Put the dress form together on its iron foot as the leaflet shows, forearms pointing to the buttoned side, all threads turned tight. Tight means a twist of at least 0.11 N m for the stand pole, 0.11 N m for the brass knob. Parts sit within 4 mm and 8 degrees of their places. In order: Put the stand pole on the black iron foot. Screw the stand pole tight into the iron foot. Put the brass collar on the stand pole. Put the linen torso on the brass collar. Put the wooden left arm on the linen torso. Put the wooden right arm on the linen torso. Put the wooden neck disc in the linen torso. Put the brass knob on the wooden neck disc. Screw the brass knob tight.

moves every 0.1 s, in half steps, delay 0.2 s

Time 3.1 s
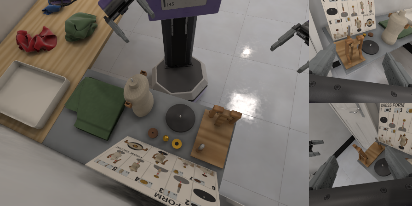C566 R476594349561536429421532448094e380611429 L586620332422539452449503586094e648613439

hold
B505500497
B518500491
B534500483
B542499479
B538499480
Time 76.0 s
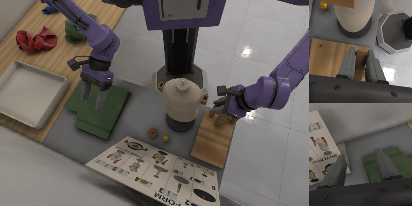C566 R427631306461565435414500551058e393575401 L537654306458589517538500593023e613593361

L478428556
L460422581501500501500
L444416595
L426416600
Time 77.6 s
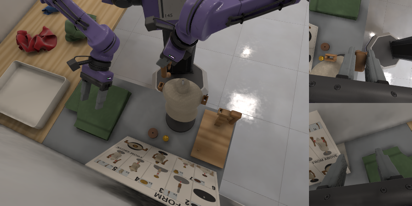C566 R426631306461565435414500552058e393575401 L489616335456588518538500593023e589574360

hold
hold
hold
L497500489
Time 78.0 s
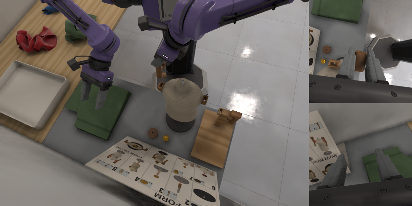C566 R427631306461565435414500551058e393575402 L486615334456588518538500593023e586573360

L493500475
L491502456
L487502444
L485502437
L484504438
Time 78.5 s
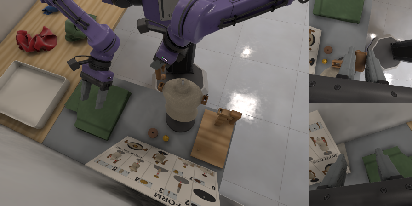C566 R427631306461565435414500551058e393575402 L485615332456588518538500593023e584574359

L488508451
L493512466
L498512482
hold
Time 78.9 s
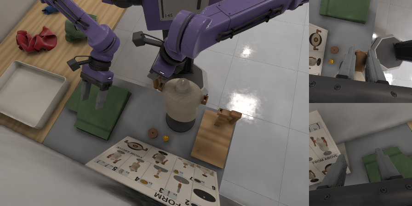C566 R427631306461565435414500551058e393575402 L483616322456588518538500593023e578576357

L500502497
hold
hold
hold
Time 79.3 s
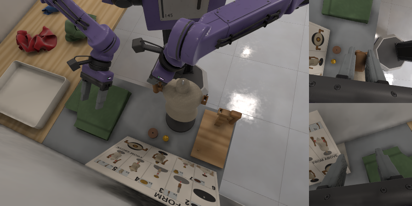C566 R427631306461565435414500551058e393575402 L483617320456588517538501593023e577577356

L500502500
L500506500
L500508500
L500510500
L500510500
L501512501
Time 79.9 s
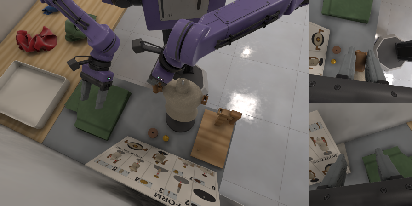C566 R427631306461565435414500551058e393575402 L483618320456588518538500593023e577578356

L501514501
L501514501
L500514500
L500514500
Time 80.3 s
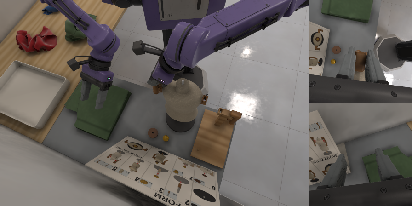C566 R427631306461565435414500551058e393575402 L483620320456588517538500593023e577578356

L500514500
L500514500
L500512500
L500512500
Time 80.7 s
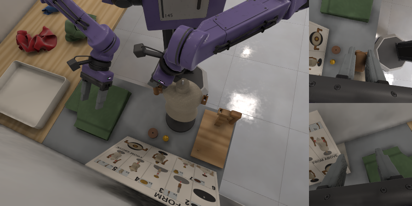C566 R427631306461565435414500551058e393575402 L483622320456588518538500593023e578579355

L500510500
L500510500
hold
hold
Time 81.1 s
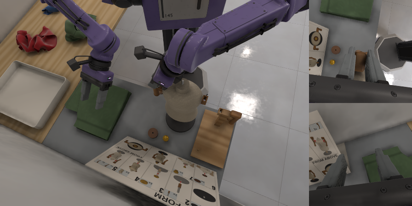C566 R427631306461565435414500551058e393575402 L483624320456588518538500593023e578580355

hold
L501500499
hold
hold
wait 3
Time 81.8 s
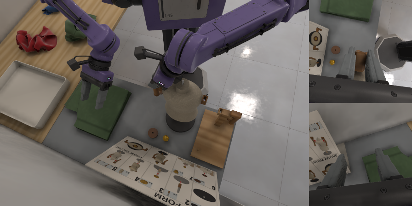C566 R427631306461565435414500551058e393575402 L483624320456588518538500593023e578580355

L500500500500502500514
hold
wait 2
L503494500
L507478498
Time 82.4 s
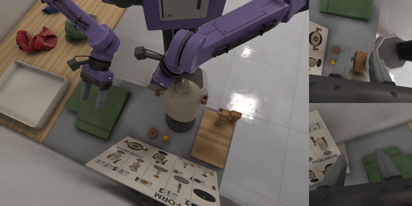C566 R427631306461565435414500551058e393575402 L483624320456588518538500592037e578580355

L514456497
L521434492
L532418489500498503500
L550408481502498504500
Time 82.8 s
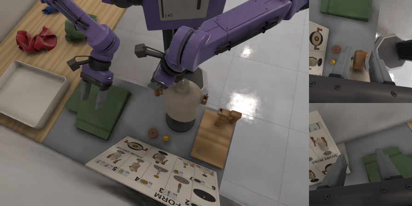C566 R427631306461565435414500551058e393575402 L484620320456588518539500592037e578579355

L573408475503498506500
L597420467503500508500
L616438461505500510500
L629464459503498511500
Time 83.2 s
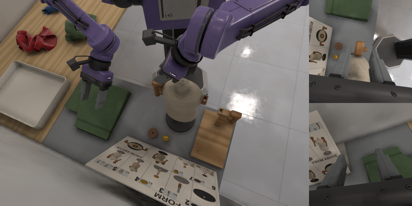C566 R426631306461565435414500551058e393575402 L491607317454587518537501593037e581575357

L636488457506498511497
L636516460506498511500
L635536461506498511500
L629554464506498511500
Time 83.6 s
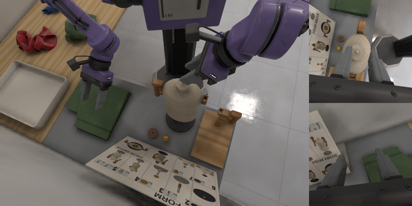C566 R427631306461565435414500551058e393576402 L510601310448584519537501593034e592576360

L623568465505498513500e577542514
L618580468505500513500
L611590469505500513497
L604598471506498511500
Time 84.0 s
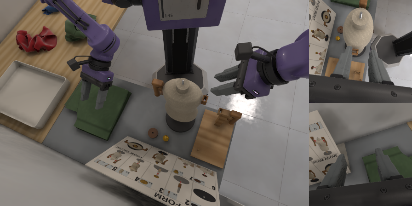C566 R427631306461565435414500551058e393576402 L530609305443579521536501593034e605582361

L597604473506498511496
L591610476505498510500
L587614477503498511500
L580620479503498511500
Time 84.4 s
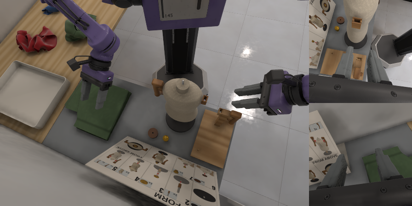C566 R427631306461565435414500551058e393576402 L546624300438575523535500594030e614590363

L574624482506498511500
L567630484505498510500
L556630487505498510500
L539624490503498508500
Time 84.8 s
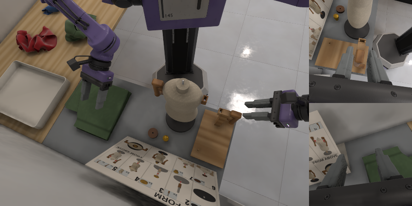C566 R427631306461565435414500551058e393576402 L558642297433570524534500594030e620599364

L524610495502498507500
L504586501
L493560504500500503500
L490534505501500501500
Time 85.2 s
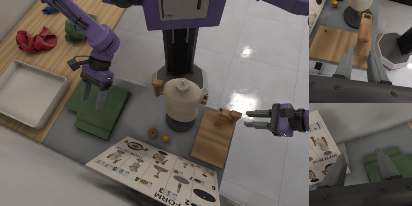C566 R427631306461565435414500551058e393576402 L564660296429566525533500594030e620608363

hold
hold
hold
hold
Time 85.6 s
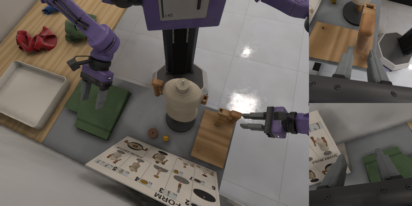C566 R427631306461565435414500551058e393576402 L563666296429566525533500594030e620611362

L490508505
L479516508
L469526512
L464530513
L466530512
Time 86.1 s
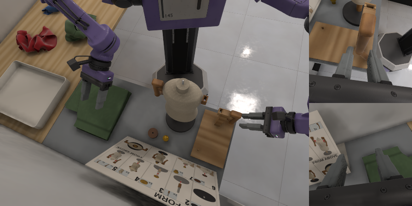C566 R427631306461565435414500551058e393576402 L562667297429566525533500594030e620612362

L472526509
L482516508
L490508505
hold
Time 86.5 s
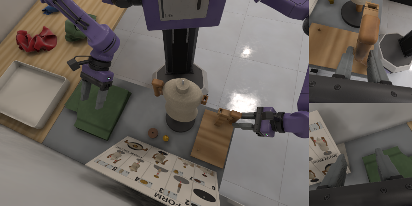C566 R427631306461565435414500551058e393576402 L557672298429566525533500594030e619613362

hold
hold
L500500500500500500470
hold
hold
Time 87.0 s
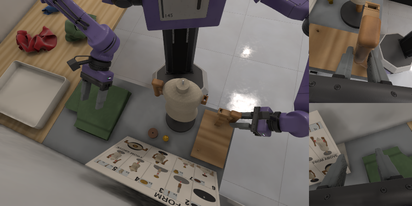C566 R427631306461565435414500551058e393576402 L556673299429566525533500594030e619614362

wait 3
L500482500
L500462500
L504440501
L512426505
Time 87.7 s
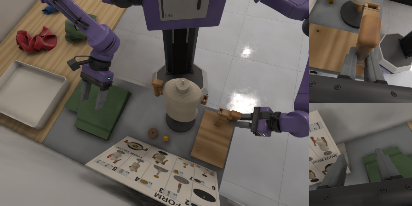C566 R427631306461565435414500551058e393576402 L556673299429566525533500594020e619614362

L523416513499502499500
L530406520
L522402526
L504402528
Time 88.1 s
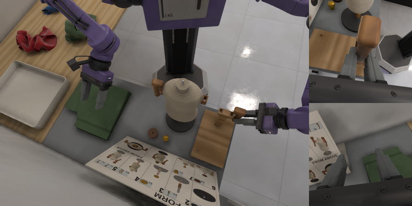C566 R427631306461565435414500551058e393576402 L557663299429566525533500594020e622610364

L468406525501502499500
L434410521500504497500
L404420517
L387430512500504497500
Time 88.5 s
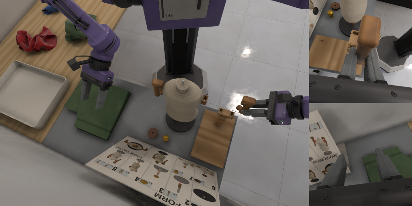C566 R427631306461565435414500551058e393576402 L559648303429566525534501594020e625604368

L386446508
L394458505499502499500
L415470503
L435478502
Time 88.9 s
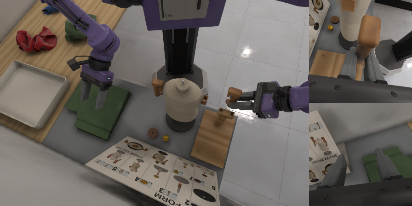C566 R427631306461565435414500552058e393576402 L544637305431568527536500593020e621599365

L460486501
hold
hold
hold
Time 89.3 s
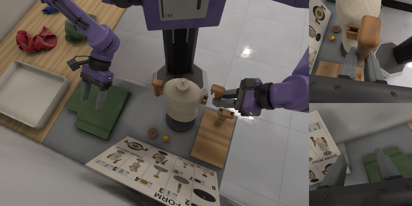C566 R427631306461565435414500551058e393576402 L532633306432568526536500593020e615597361

hold
L488502489
L478504482500498500500e477494487
L474508478500496500500
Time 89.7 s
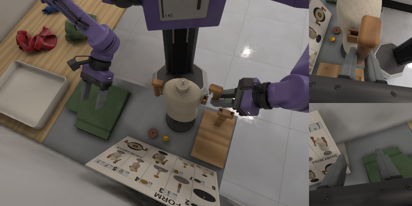C566 R427631306461565435414500551058e393576402 L531633306432568526536500593020e615597361

L480512481500494500500
L487512488
hold
hold
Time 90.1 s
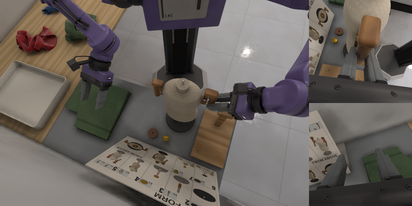C566 R426631306461565435414500551058e393576402 L528634303431568525535500594020e612597359

hold
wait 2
L501502501
L501504501
L500508500
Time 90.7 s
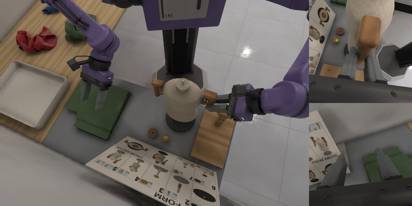C566 R427631306461565435414500551058e393576402 L527635302431568525534500594020e611597359

L500510500
L500512500
L500512500
L500514500
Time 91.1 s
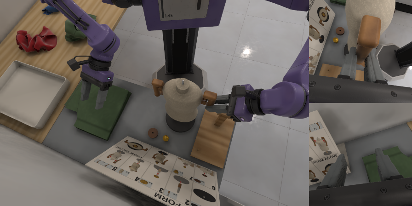C566 R427631306461565435414500551058e393576402 L527636302431568525534500594020e611598359

L500514500
L500514500
L500514500
L500514500
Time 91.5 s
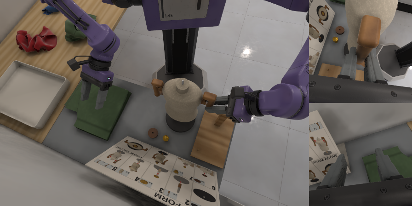C566 R427631306461565435414500551058e393576402 L527638302431568525534500594020e611598358

L500514500
L501512501
L501512501
L500510500
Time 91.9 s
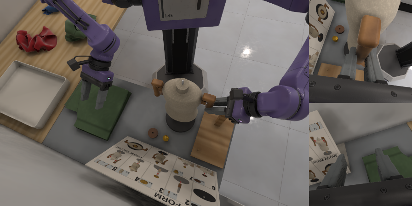C566 R427631306461565435414500551058e393576402 L527640302431568525534500594020e612599358

L500510500
hold
L500500500500500500500
hold
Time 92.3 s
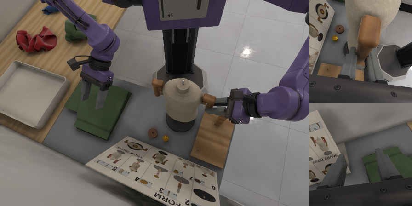C566 R427631306461565435414500551058e393576402 L527641302430567525534500594020e612600358

hold
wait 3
R513516495500496500500 L499500501499500499500
R527534489500490500500
R547560481503482500500
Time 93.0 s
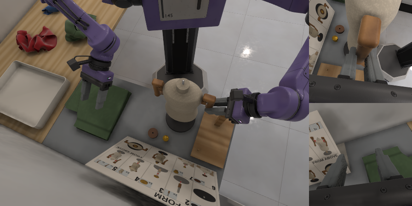C566 R427631306461565435414500551058e393576402 L527641302430567525534500594020e612600358

R563580474503474500500
R577598470504466498500
R588608467504458498503
R594614467504454498500
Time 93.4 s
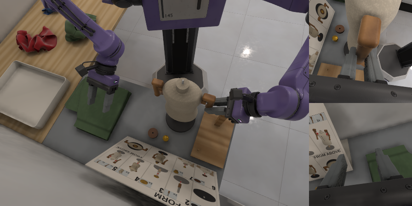C566 R432638303465565433411499545058e394576397 L527641302431568524534501594020e612600358

R598614468504452498500
R602616472504450498500
R605614475506450497500
R605614478506452497500
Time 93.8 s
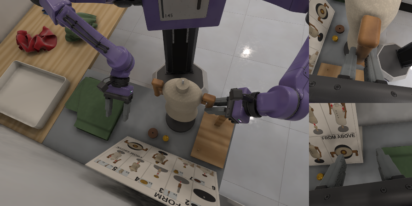C566 R445654298480567428403498525061e398580385 L527641302431568524534501594020e612600358

R604612479506454497500
R596604485506460497500
R585592489504466498500
R562574492503474497500
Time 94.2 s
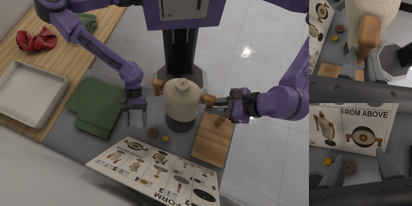C566 R461672294498569428400499501061e404588374 L527641302431568524534501594020e612600358

R542556493501482499500
R523534496
hold
R506506500
